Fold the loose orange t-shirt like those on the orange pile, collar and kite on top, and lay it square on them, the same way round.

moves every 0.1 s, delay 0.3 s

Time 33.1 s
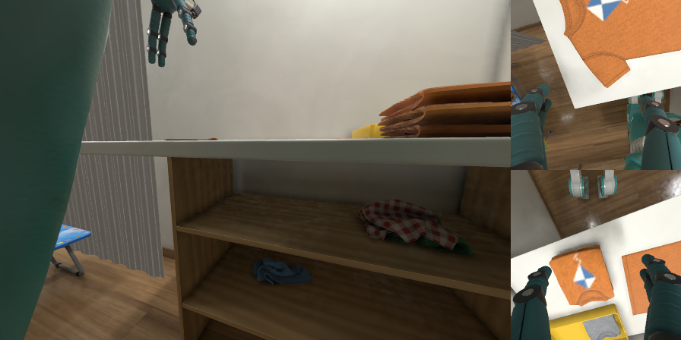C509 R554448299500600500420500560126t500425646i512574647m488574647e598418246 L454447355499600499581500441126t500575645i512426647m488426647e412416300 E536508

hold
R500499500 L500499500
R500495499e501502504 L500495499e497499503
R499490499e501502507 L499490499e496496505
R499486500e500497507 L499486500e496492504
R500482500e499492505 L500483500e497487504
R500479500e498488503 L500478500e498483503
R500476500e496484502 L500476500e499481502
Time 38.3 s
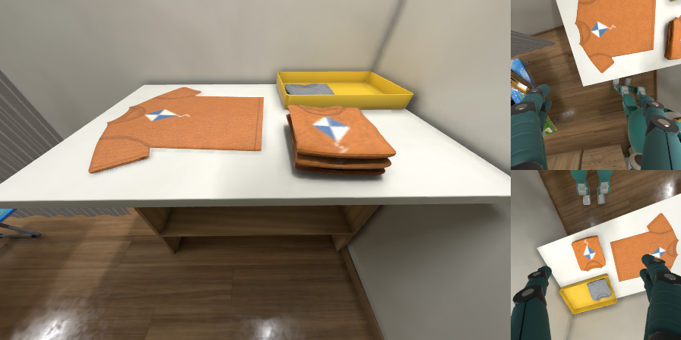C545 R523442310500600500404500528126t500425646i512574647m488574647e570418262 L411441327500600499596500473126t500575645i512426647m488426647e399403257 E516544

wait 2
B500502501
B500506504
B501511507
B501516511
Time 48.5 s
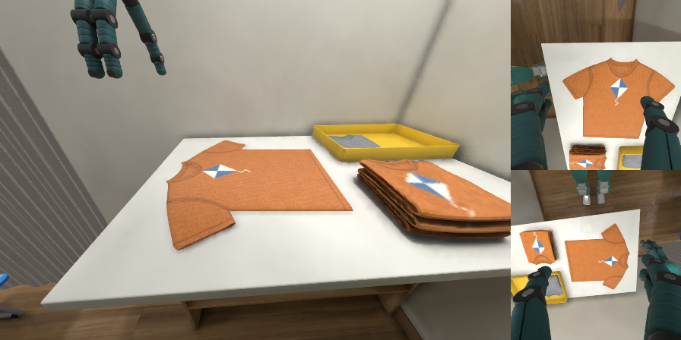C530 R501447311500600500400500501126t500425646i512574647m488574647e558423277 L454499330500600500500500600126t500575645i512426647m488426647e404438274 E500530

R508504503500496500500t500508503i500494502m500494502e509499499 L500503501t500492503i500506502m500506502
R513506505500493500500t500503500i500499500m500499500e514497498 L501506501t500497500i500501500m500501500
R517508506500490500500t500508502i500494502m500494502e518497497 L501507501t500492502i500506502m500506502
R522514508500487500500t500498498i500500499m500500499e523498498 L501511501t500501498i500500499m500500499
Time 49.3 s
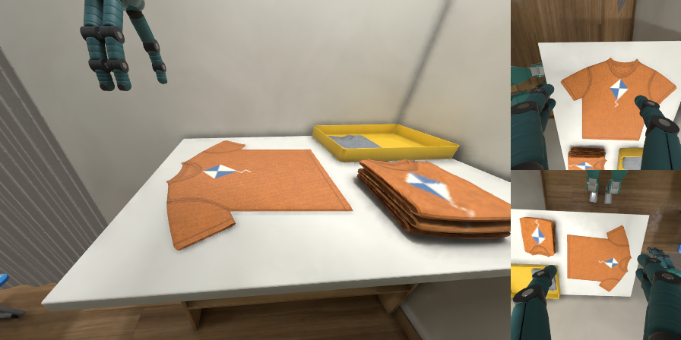C530 R510453314500600500402500482119t500432647i512568648m488568648e567422276 L454503331500600500500500600119t500568647i512432648m488432648e405439275 E500530

R524524510500483500500t500504500i500496500m500496500e522515503 L501515502t500497500i500505500m500505500
R523522510500482500500t500503500i500496500m500496500e520514502 L501512503t500497500i500505500m500505500
R522525510500483500500t500503500i500495500m500495500e519516502 L501515502i500505500m500505500
R521527510500483500500e518516502 L501515502t500497500i500505500m500505500
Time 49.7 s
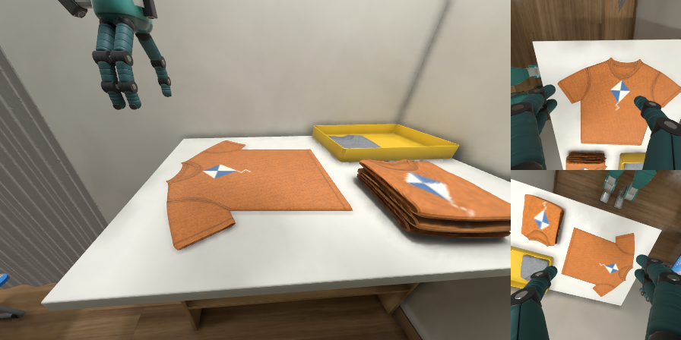C530 R522462319500600500409500458113t500434645i512565647m488565647e578424275 L454510332500600500500500600113t500565645i512435647m488435647e405443276 E500530

R520526510500483500500t500502500i500496500m500496500 L501513502i500505500m500505500
R519529509500483500500t500502500i500496500m500496500 L501515502t500497500i500505500m500505500
R517528509500482500500t500507500i500495500m500495500 L501513503t500496500i500505500m500505500
R516529509500483500500t500503500i500495500m500495500 L501514502i500504500m500504500
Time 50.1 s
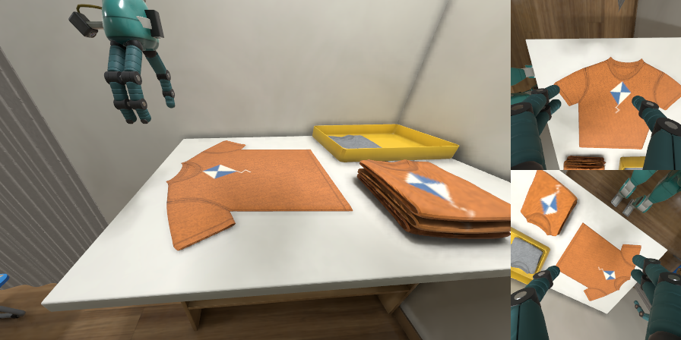C530 R532473323500600500424500435105t500438646i512560647m488560647e586431276 L455516333500600500500500600103t500562646i512441646m488441646e406445277 E500530

R514530509500483500500t500506500i500495500m500495500 L501514502t500493500i500505500m500505500
R513531508501483500500t500502500i500495500m500495500 L501513503t500497500
R512532508501483500500t500506500i500495500m500495500e508514501 L501514503500500501500t500496500i500505500m500505500
R511532508500483500500t500502500i500495500m500495500e506514501 L501514502t500497500i500504500m500504500
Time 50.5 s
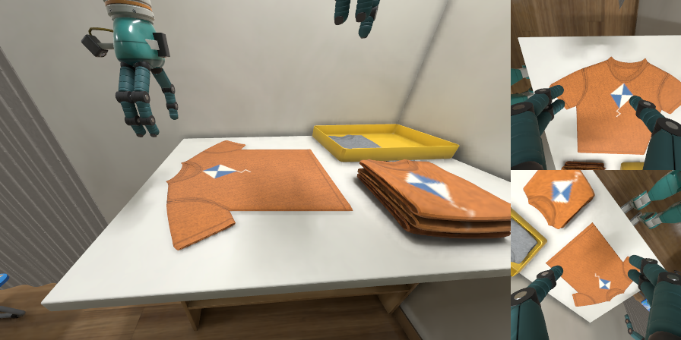C530 R539486327500600500443500418095t500443646i512555647m488555647e592439277 L456522334500600500500500600094t500558646i512446646m488446646e407449279 E500530

R509533508500483500500t500506500i500495500m500495500e505516502 L501514502t500496500i500505500m500505500
R507534507500483500500t500502500i500495500m500495500 L500514502t500496500
R506534507500483500500t500507500i500495500m500495500 L500515502t500496500i500505500m500505500
R505533508501483500500t500503500i500496500m500496500 L501513503t500496500
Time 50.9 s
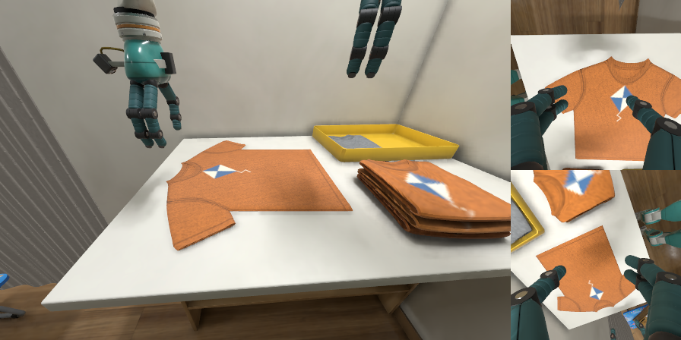C530 R544500330500600500467500406085t500447646i512549647m488549647e596446277 L456528335500600500500500600084t500553646i512452646m488452646e408452280 E500530

R504534507501484500500t500507500i500495500m500495500 L501513502t500496500i500505500m500505500
R503536507500489500500t500502500 L501514502t500496500
R501537507500495500500t500506500i500495500m500495500e496517504 L501514502t500493500i500505500m500505500
R500539506t500504500e495517504 L501514502t500497500
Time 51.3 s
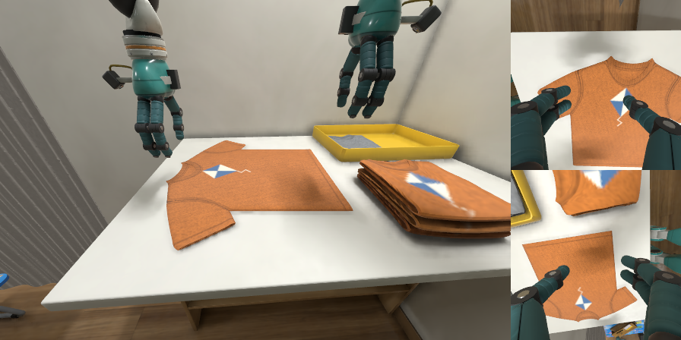C530 R547515334500600500492500400074t500453646i512544647m488544647e597454279 L456534336500600500500500600075t500548646i512456646m488456646e409455281 E500530

R500539505t500504500i500495500m500495500e495518503 L501513502t500495500i500505500m500505500
R500535504t500505500 L501511502t500495500
R499529503t500505500i500495500m500495500 L501508502i500505500m500505500
R499522502t500505500i500496500m500496500 L500506501t500495500
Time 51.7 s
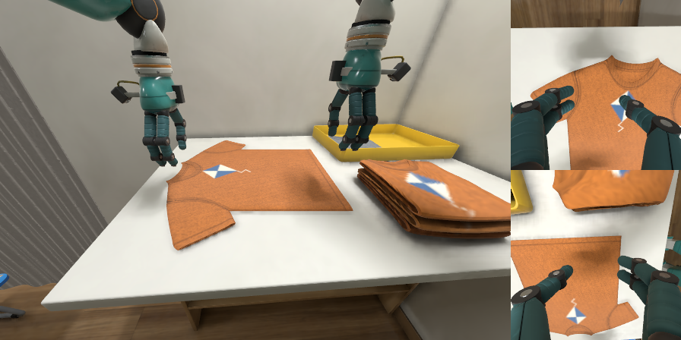C530 R547532336500600500500500400063t500458646i512539647m488539647e596462280 L457540337500600500500500600065t500543646i512461646m488461646e411459282 E500530

R499514501i500498500m500498500 L500505501t500495500
R500506501t500509498i500493499m500493499 Lt500493499i500505499m500505499
Rt500502500i500499500m500499500 Lt500498500i500501500m500501500
R500500500
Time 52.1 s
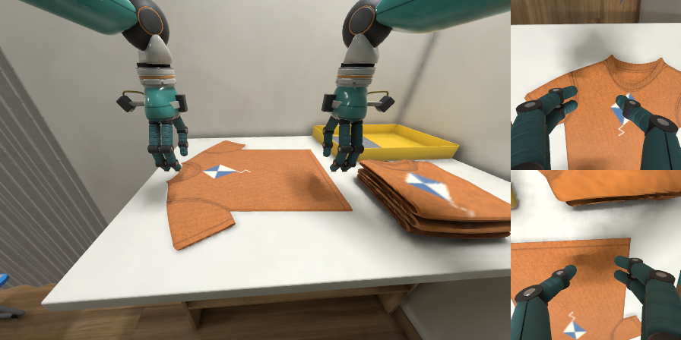C530 R547543337500600500500500400053t500464646i512534647m488534647e594469281 L457544337500600500500500600054t500537646i512466646m488466646e412461283 E500530

hold
hold
R500502500 L500502500
R500504500500499500500 L500505500500499499500
R500508500 L499509499
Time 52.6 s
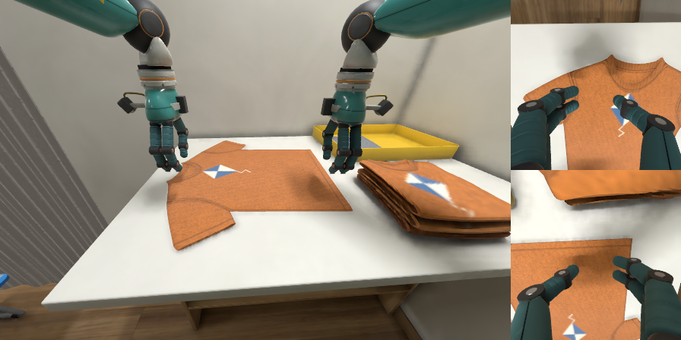C530 R547544338500600500500500400049t500466646i512532647m488532647e593470281 L457544337500600500500500600049t500534646i512467646m488467646e412461283 E500530

R500510500 L499511500
R501514500 L499514500
R501516501 L499517500
R501517501 L498518500
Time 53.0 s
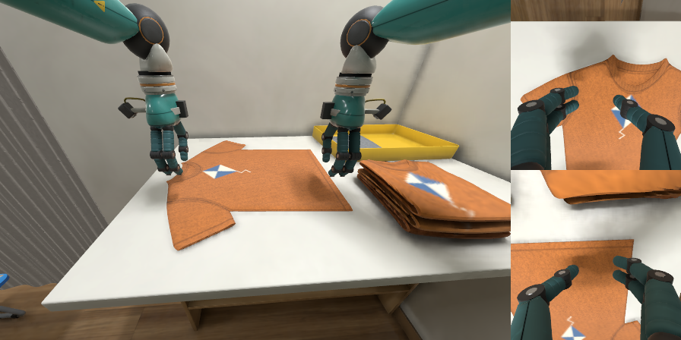C530 R547547338500600500501500400049t500466646i512533647m488533647e593471282 L457547337500600500499500600049t500534646i512467646m488467646e412463283 E500530

R501516501 L498517501
R501515500 L499515500
R501512500 L500513499
R501508500 L499509500
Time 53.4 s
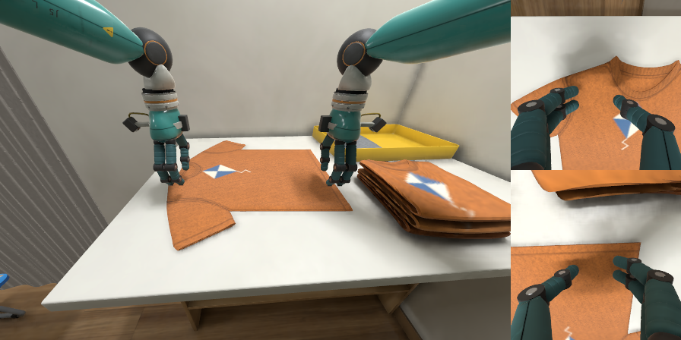C530 R548554338500600500501500400049t500466646i512533647m488533647e592475282 L456554337500600500499500600049t500534646i512467646m488467646e413467283 E500530

R501506500 L499506500
L500503500
L500501501
hold
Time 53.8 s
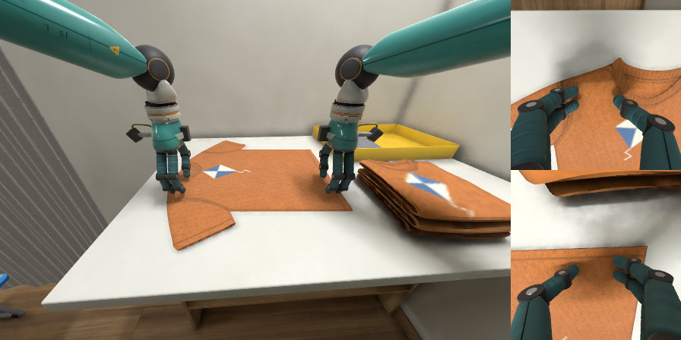C530 R548558338500600500501500400049t500466646i512533647m488533647e592478282 L456559337500600500499500600049t500534646i512467646m488467646e413470283 E500530

L500500500
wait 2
R500501500 L500501500
R500503500 L500503500
R500504500 L500504500
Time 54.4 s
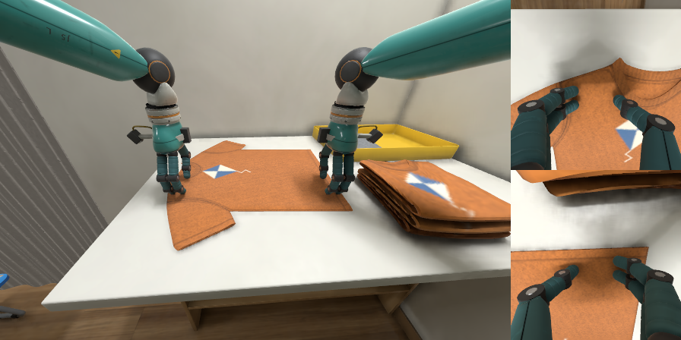C530 R548559338500600500501500400049t500466646i512533647m488533647e592478282 L456560337500600500499500600049t500534646i512467646m488467646e413471283 E500530

R500504500 L500503500
hold
hold
hold
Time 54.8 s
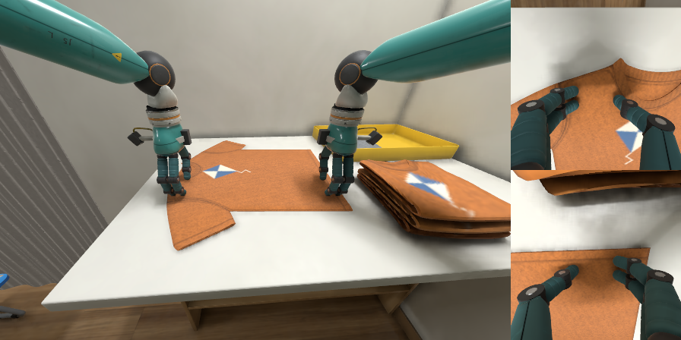C530 R548560338500600500501500400049t500466646i512533647m488533647e591479282 L456561337500600500499500600049t500534646i512467646m488467646e414471283 E500530

R499502500 L500502500
R500503500 L500503500
R500503500
hold
hold
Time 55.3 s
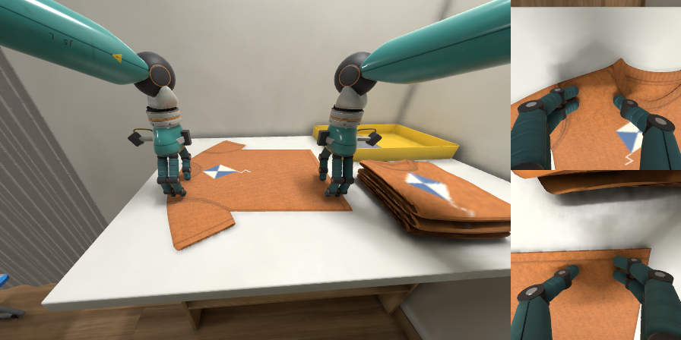C530 R548561338500600500501500400049t500466646i512533647m488533647e591480282 L456562337500600500499500600049t500534646i512467646m488467646e414472284 E500530

R500502500499501500500 L500502500499500500500
R500502500498500500500t500501500 L500501500498500500500
R500502500498500500500t500505499i500497500m500497500 L500501500498500500500t500494499i500503500m500503500
R500502500t500509498i500494499m500494499 Lt500489498i500507499m500507499
Rt500511498i500492499m500492499 L500501500t500485497i500510498m500510498
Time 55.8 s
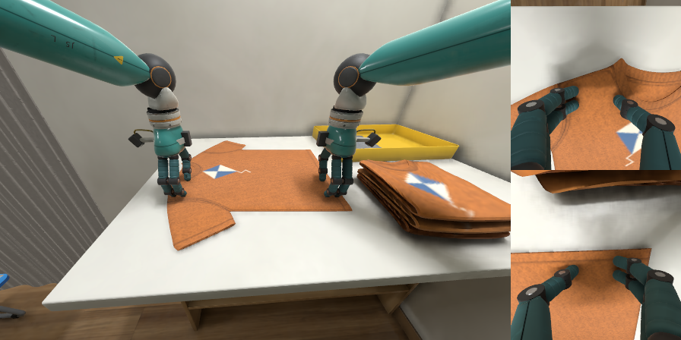C530 R548561338500600500500500400049t500466646i512532647m488533647e591480282 L456562337500600499499501600049t500534646i512468646m488468646e414472284 E500530

Lt500490498i500509499m500509499
Rt500504500i500496500m500496500 Li500505500m500505500
Rt500501501m500497500 Lt500501501i500501501m500501501
Rt500499501 Lt500506502i500496501m500496501
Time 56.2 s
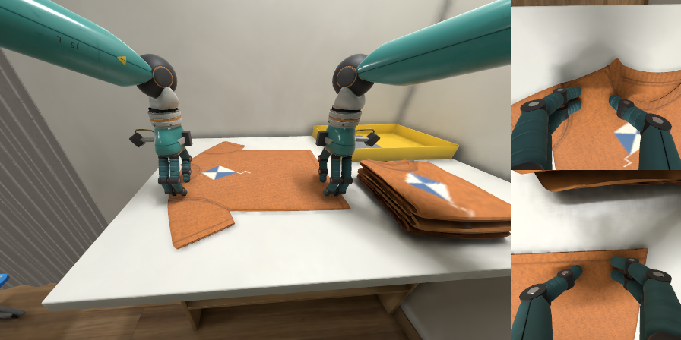C530 R548561338500600498500498400037t500474644i512528646m488528646e590480282 L456562337501600498499502600035t500525644i512473645m488473645e415473284 E500530

Lt500509502i500494501m500494501
Rt500499501 Lt500508502i500493501m500494501
Rm500500501 Lt500507501i500494501m500495501
Rt500498501 Lt500503501i500498501m500498501
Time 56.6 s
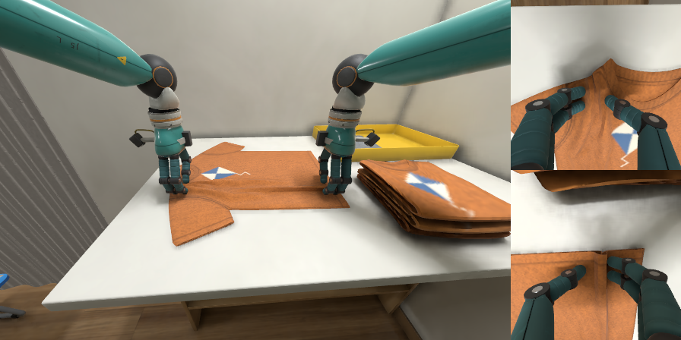C530 R548561338500600498500498400030t500477644i512524646m488524646e590480282 L456562337500600498499503600028t500522644i512477646m488477646e415472284 E500530

Ri500501501m500501501 Lt500501500
Rt500496501i500502501m500502500 Lt500494499i500504499m500504499
Rt500495501i500503501m500503500 Lt500489497i500508498m500508498
Rt500495501m500503500 Lt500487497i500509498m500510498
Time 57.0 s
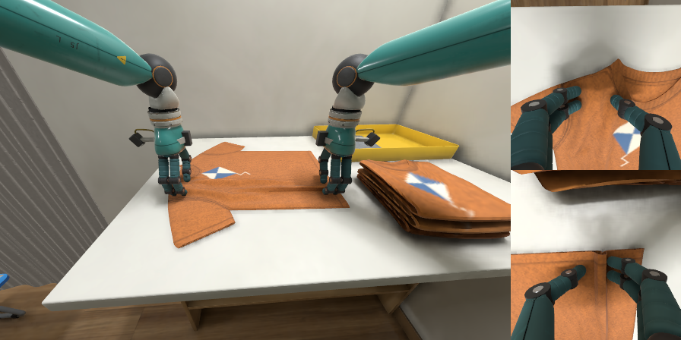C530 R548561338500600498500498400030t500477645i512524646m488524646e590480282 L456562337500600498499502600042t500530645i512471647m488471647e415472284 E500530

Rm500503500 Lt500492498m500507499
Rt500498501i500501500m500501500 Lt500497500
Rt500499500i500499500 Lt500500501i500501500
Rt500503499i500497499m500497499 Lt500502502i500500501m500500501
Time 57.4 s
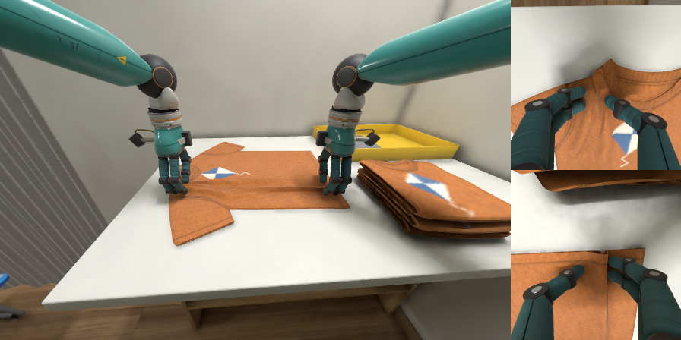C530 R548561338500600498500498400035t500474645i512526647m488526646e590480282 L456562337500600497499503600023t500519643i512478645m488479645e415473284 E500530

Rt500507498i500494499m500494499 Lm500499501
Rt500509498i500493499m500492499 Lt500502501i500499501
Rt500514496i500489497m500489497 Lt500502501m500499501
Rt500516494i500487496m500487496 Li500498501m500498501
Rt500512496m500490497 Lt500503501i500499501m500499501
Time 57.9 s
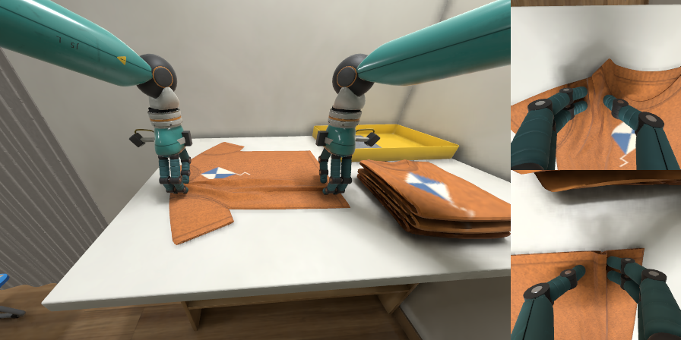C530 R548561338500600498500498400028t500478644i512523646m488523646e590480282 L456562337500600498499502600022t500519644i512480646m488480646e415472284 E500530

Rt500503500i500496500m500496500
Rt500497503i500500502m500500502 Li500500501
Rt500495504i500502503m500502503 Lt500502501
Rt500495503i500502502m500502502
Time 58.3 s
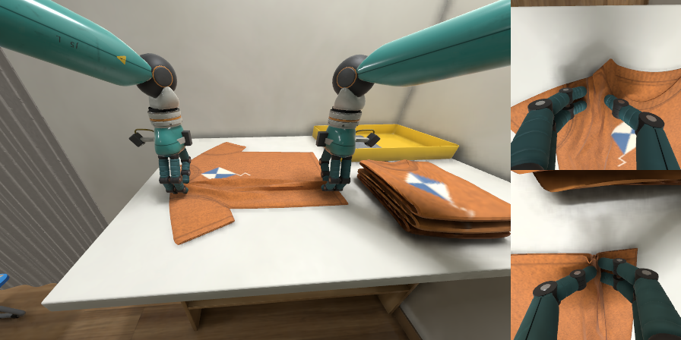C530 R548561338500600498500498400000t500493639i512510642m488511642e590480282 L456562337500600498499502600025t500521645i512479646m488479646e415472284 E500530

Lm500499500
Rt500497502
Ri500502501m500502501
Rt500498501
R501502500t500498501
hold
Rt500498501 Li500499500
hold
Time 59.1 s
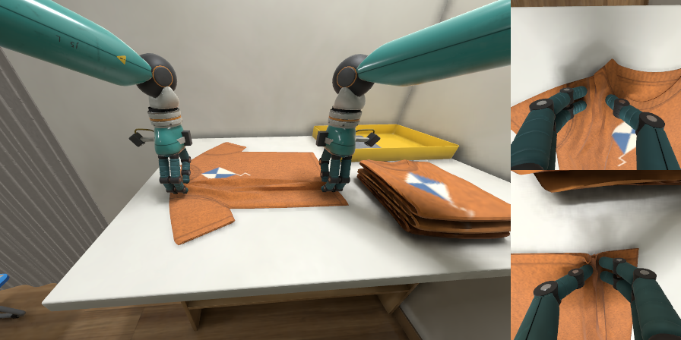C530 R548561338500600498500498400009t500487644i512513646m488513646e590480282 L456562337500600498499502600026t500523646i512479647m488479647e415472284 E500530

hold
Rt500501500i500499500m500499500 Lt500497499i500502500m500502500
Rt500506498i500495499m500496499 Lt500491497i500507498m500506498
Rt500510496i500492497m500492497 Lt500486495i500511497m500510497
Rt500510496i500492497m500492497 Lt500486495i500511497m500510497
Rt500513494i500489496m500489496 Lt500484494i500513496m500513496
Rt500516491i500487494m500487494 Lt500489496
Rt500516491i500486494m500486494 Lt500487494i500511496m500512496
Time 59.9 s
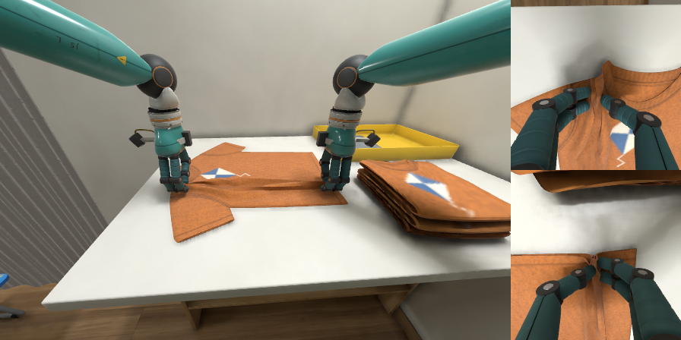C530 R548561338500600498500498400000t500493642i512509644m488509644e590480282 L456562337500600497499503600009t500513642i512487645m488486645e415472284 E500530

Rt500516491 Lt500487494
Lt500485493i500513495m500514495
Rt500517491 Lt500484492i500514494m500514494
Ri500486494 Lt500483491m500515494
Rm500486494 Li500515494
hold
Lm500515493
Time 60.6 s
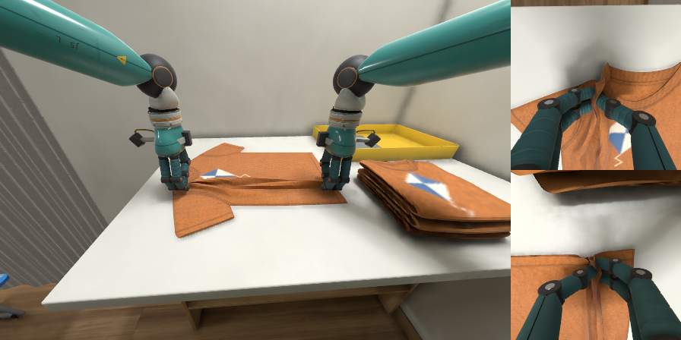C530 R548561338500600498500498400000t500494642i512507645m488507644e590480282 L456562337501600498499502600001t500508642i512491645m488490645e415472284 E500530

Lt500482491
Ri500485493
Li500515493
R500500500t500518490 L500500500t500482490m500516493
R500498500e501495501 L500498500
R500494501 L500494500
R501491501m500485493 L499491500
R500487500 L500487500
R500485499 L500485500
R500483500501500500500 L499484500e498487499
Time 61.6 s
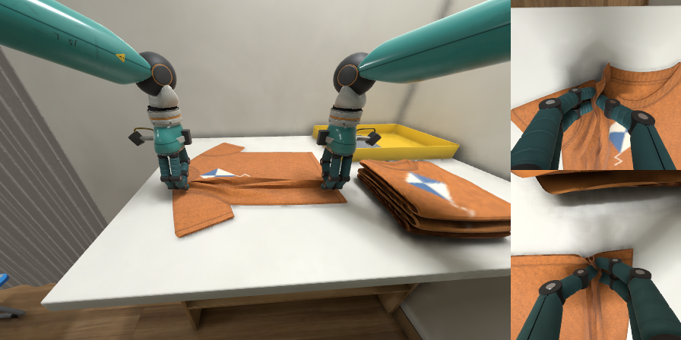C530 R548560338500600498500498400000t500494643i512507645m488507645e590478282 L456561337500600497499503600000t500508643i512491645m488490645e414472284 E500530

R501483500 L499483500501501500500
R501483500 L500482500
R501483500 L500482500500500500500
R501482500 L499482500
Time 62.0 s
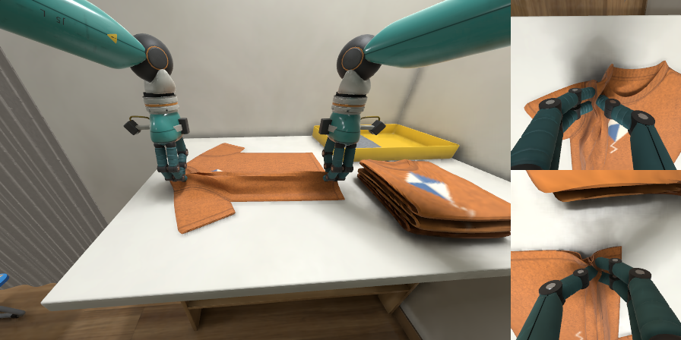C530 R548554338500600499500499400000t500494643i512507645m488507645e592475282 L456554337500600498499502600000t500508643i512491645m488490645e413467284 E500530

R501482499 L499483500
R500482500 L499482500
R500482500501500500500 L499482499
R501483500 L499483499
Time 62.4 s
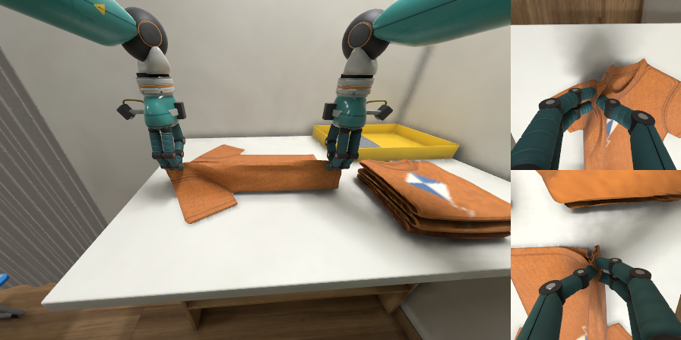C530 R549546338500600499500499400000t500494643i512507645m488507645e594471282 L455546337501600499500501600000t500508643i512491645m488490645e411462283 E500530

R501483500e502488499 L500483500501500500500
R500485500 L500484500
R501487500 L499487500
R501491500 L499491500
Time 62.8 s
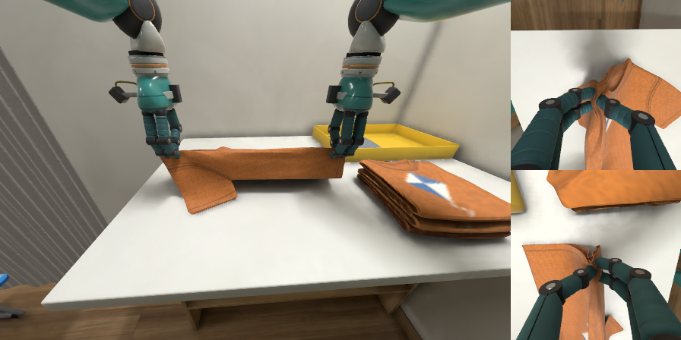C530 R549538338500600500500500400000t500494643i512507645m488507645e595467281 L455539337500600499500501600000t500508643i512491645m488490645e410458282 E500530

R500493500 L500493500
R500496500 L500496500
hold
hold
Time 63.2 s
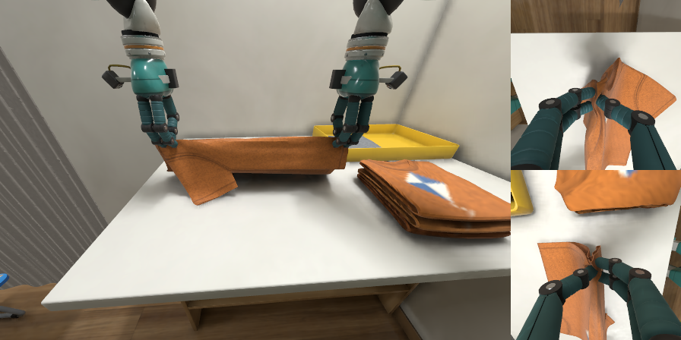C530 R549532338500600500500500400000t500494643i512507645m488507645e595464281 L455533337501600500500500600000t500508643i512491645m488490645e409455281 E500530

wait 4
R500498500 L500498500
R501496499 L500496500
R501492499501500500500 L500492499
R500490499 L500490499501500500500
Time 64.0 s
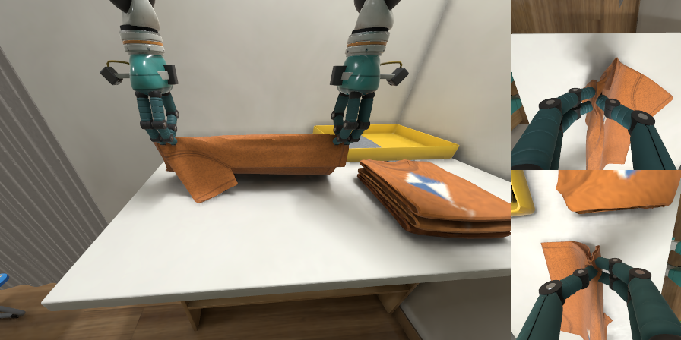C530 R549531338500600500500500400000t500494643i512507645m488507645e595463281 L455532337500600500500500600000t500508643i512491645m488490645e409455281 E500530

R500487499501500500500 L499487499
R500485498501500500500 L499485498501500500500
R501484498501500500500 L500484497501500500500t500481490
R501484497501500500500 L500484497501500500500
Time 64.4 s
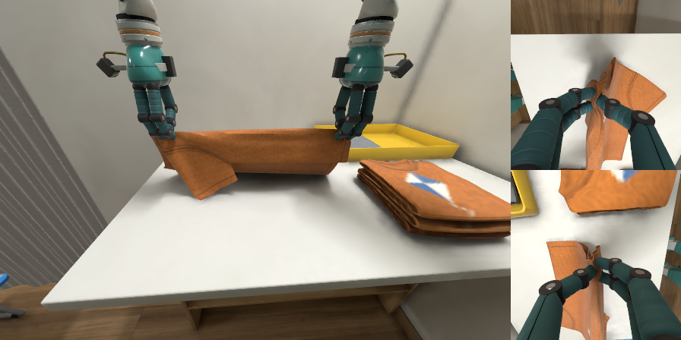C530 R549528338500600501500501400000t500494643i512507645m488507645e596462280 L455528337501600501500499600000t500508643i512491645m488490645e409453280 E500530

R500484496501500500500 L500483497501500500500i500516493
R500483496501500500500 L500483496501500500500
R500483496501500500500 L500484496501500500500m500517493
R500484496501500500500e503488496 L500484496501500500500
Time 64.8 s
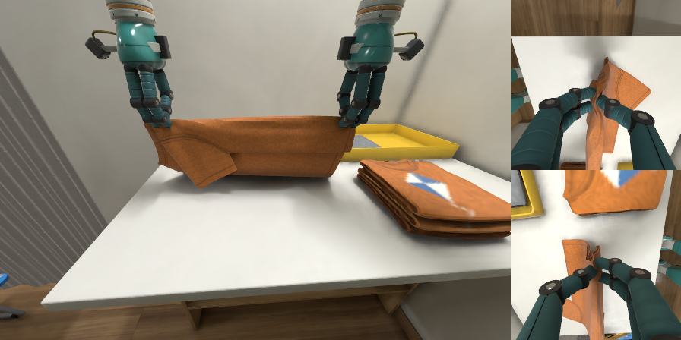C530 R549521337500600503500503400000t500494643i512507645m488507645e598458279 L455521336501600502500498600000t500508643i512491645m488490645e407449279 E500530

R500484496501500500500 L499484496501500500500
R501484496501500500500 L500484495t500480489i500516492m500517492
R501485495501500500500 L500485495501500500500
R500484495 L500484496
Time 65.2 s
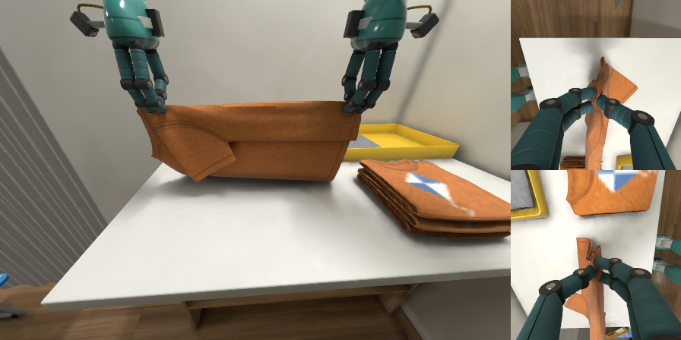C530 R549513335500600504500504400000t500494643i512507645m488507645e599454278 L455514334501600504499496600000t500508643i512492645m488490646e405446277 E500530

R500485495501500499500 L499484495501500501500
R500485495 L499485495501500501500
R500484494501500500500 L500485494502500500500
R501484494502500500500 L500484494
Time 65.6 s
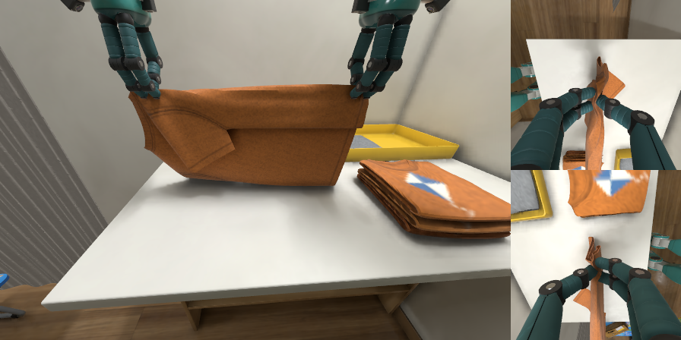C530 R549507333500600506500506400000t500494643i512507645m488507645e601451276 L455508333501600505499495600000t500508643i512492645m488490646e404442275 E500530

R501484494 L500483494501500500500e497488493
R500484493501500500500 L500484493501500500500
R500484493501500500500 L499484492501500500500
R501483492501500500500 L500484492501500500500
